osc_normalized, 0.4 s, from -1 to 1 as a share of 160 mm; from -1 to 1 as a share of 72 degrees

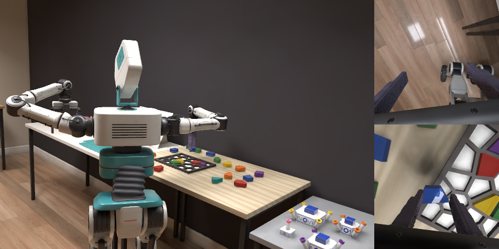R 419 -474 85, 0 -1 -100, -78 63 -1, 56. L 320 320 227, 0 0 -100, 24 -97 0, 128. Base. Camera -1645 178 656, 94 -28 -19, -27 -96 5

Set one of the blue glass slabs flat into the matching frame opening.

[0.023, 0.695, -0.016, -0.001, 0.000, -0.325, 0.25, 0.000, 0.000, 0.000, 0.000, 0.000, 0.000, -1.00, 0.000, 0.000, 0.000]
